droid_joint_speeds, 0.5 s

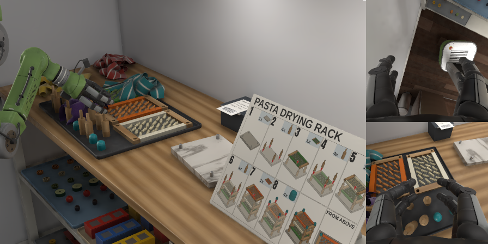R joints -23 -43 68 96 102 110 -77, 479 -213 120, 60 -48 -64, -63 -78 0, 42, tips 18 -29 147, 18 29 147, -18 29 146, -18 -29 146. L joints 55 -51 91 78 105 164 140, 246 437 68, 0 0 -100, 0 -100 0, 126, tips 18 74 147, 18 -74 147, -18 -74 147, -18 74 147. Torso joints 693. Base. Camera -744 -1438 803, 73 55 -41, 58 -81 -5

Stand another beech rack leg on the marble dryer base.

[0.00, 0.04, -0.23, -0.03, 0.11, -0.23, 0.26, 0.77, 0.000, 0.014, 0.000, 0.000, -0.014, 0.000, 0.000, -0.010, 0.000, 0.000, 0.011, 0.000, 0.00, 0.00, 0.00, 0.00, 0.00, 0.00, 0.00, 0.00, 0.000, 0.000, 0.000, 0.000, 0.000, 0.000, 0.000, 0.000, 0.000, 0.000, 0.000, 0.000, 0.000, 0.000, 0.000, 0.000]
